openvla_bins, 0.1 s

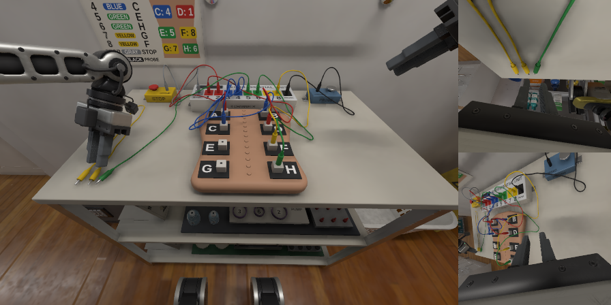R 362 -186 357, -44 32 84, 90 20 39, 20. L -304 16 385, -26 96 14, 91 29 -29, 20. Base. Head 0 46. Camera 345, 0 -70 -72

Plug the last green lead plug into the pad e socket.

128 128 128 128 128 128 47 128 130 130 128 128 128 47 128 128 128 128 128
